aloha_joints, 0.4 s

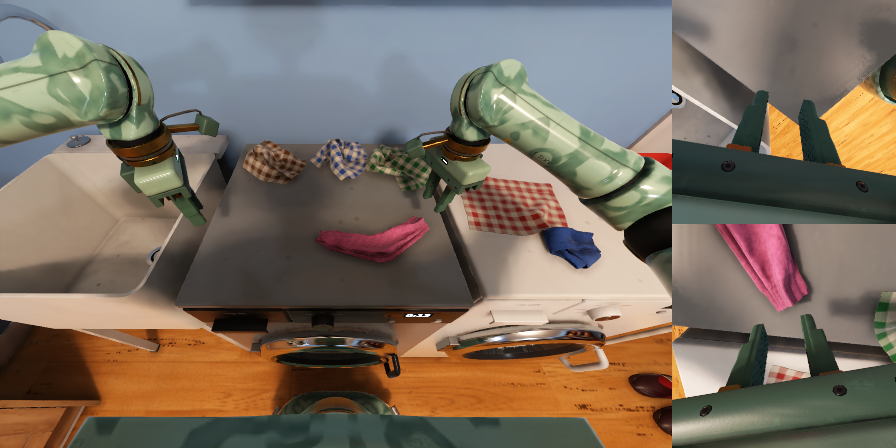R joints 81 40 -61 102 130 -137 -2, 510 -212 950, 1 1 -100, 94 34 1, 32. L joints 109 58 -90 118 136 -115 36, 440 255 991, -1 -2 -100, -88 -48 2, 30. Torso joints 268. Base. Head 0 52. Camera 171 0 1296, 62 0 -78, 0 -100 0
[1.900, 1.018, -1.572, 2.055, 2.377, -2.001, 0.635, 0.28, 1.413, 0.707, -1.068, 1.778, 2.269, -2.396, -0.042, 0.29, 0.268, 0.000, 0.000, 0.000, 0.001, 0.902]

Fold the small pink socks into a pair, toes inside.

[1.946, 1.155, -1.591, 2.051, 2.411, -2.054, 0.690, 0.28, 1.460, 0.711, -1.110, 1.773, 2.283, -2.367, 0.080, 0.29, 0.268, 0.000, 0.000, 0.000, 0.004, 0.902]
